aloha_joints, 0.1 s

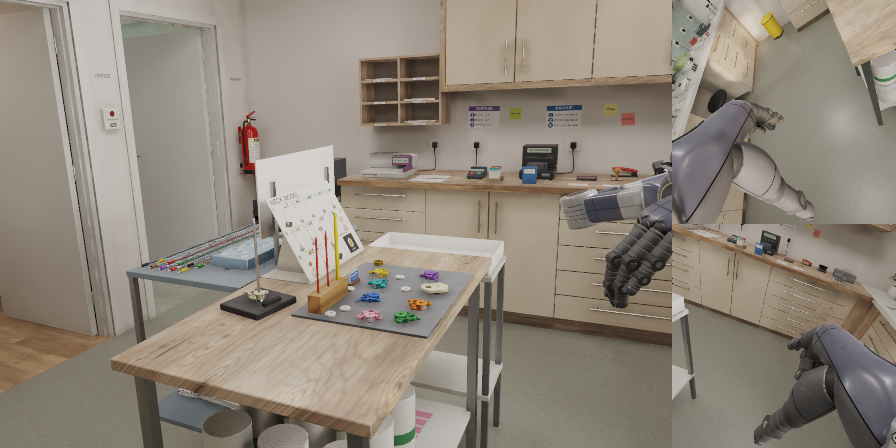R joints 64 75 78 116 -24 -98 -48, -25 -636 207, 28 -36 -89, -33 -91 27, 72, tips 15 -12 123, 16 105 124, 6 44 74, -10 40 66, -21 39 60. L joints 90 93 -40 107 96 -102 19, 362 379 348, 0 0 -100, -100 0 0, 96, tips 15 12 123, 21 -106 124, 4 -106 125, -13 -107 122, -28 -104 102. Torso joints 585. Base. Camera 628 982 565, 16 -96 -23, -99 -16 -4
[1.574, 1.625, -0.701, 1.863, 1.679, -1.772, 0.338, 1.00, 0.015, 0.012, 0.123, 0.021, -0.106, 0.124, 0.004, -0.106, 0.125, -0.013, -0.107, 0.122, -0.028, -0.104, 0.102, 1.111, 1.316, 1.364, 2.029, -0.419, -1.717, -0.844, 0.75, 0.015, -0.012, 0.123, 0.016, 0.105, 0.124, 0.006, 0.044, 0.074, -0.010, 0.040, 0.066, -0.021, 0.039, 0.060, 0.585, 0.000, 0.000, 0.000]

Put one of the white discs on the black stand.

[1.574, 1.624, -0.702, 1.864, 1.679, -1.772, 0.338, 1.00, 0.015, 0.012, 0.123, 0.021, -0.106, 0.124, 0.004, -0.106, 0.125, -0.013, -0.107, 0.122, -0.028, -0.104, 0.102, 1.077, 1.362, 1.488, 2.036, -0.513, -1.679, -0.920, 0.75, 0.015, -0.012, 0.123, 0.015, 0.106, 0.124, 0.006, 0.043, 0.075, -0.010, 0.040, 0.066, -0.021, 0.039, 0.060, 0.585, 0.000, 0.000, 0.000]
